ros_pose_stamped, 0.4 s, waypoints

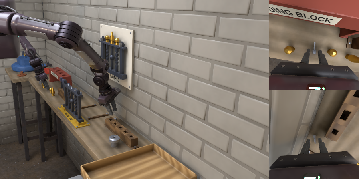R 575 -185 884, 32 9 -94, -74 -60 -31, 29. L 286 490 844, 31 8 -95, 26 -97 0, 28. Base. Camera 159 -1477 1458, 37 88 -31, 93 -38 3
right_pose: {position: {x: 0.5746, y: -0.1848, z: 0.8839}, orientation: {x: -0.884, y: 0.436, z: -0.127, w: 0.111}}
right_gripper: {position: 0.0289}
left_pose: {position: {x: 0.2862, y: 0.4902, z: 0.8442}, orientation: {x: -0.978, y: -0.130, z: -0.163, w: 0.022}}
left_gripper: {position: 0.0279}
base: {forward: 0.0000, left: 0.0000, turn_left: 0.000}

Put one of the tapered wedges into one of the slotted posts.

right_pose: {position: {x: 0.5749, y: -0.1846, z: 0.8837}, orientation: {x: -0.884, y: 0.436, z: -0.127, w: 0.111}}
left_pose: {position: {x: 0.2886, y: 0.4913, z: 0.8371}, orientation: {x: -0.989, y: -0.131, z: -0.071, w: 0.010}}
base: {forward: -0.0001, left: 0.0000, turn_left: 0.000}
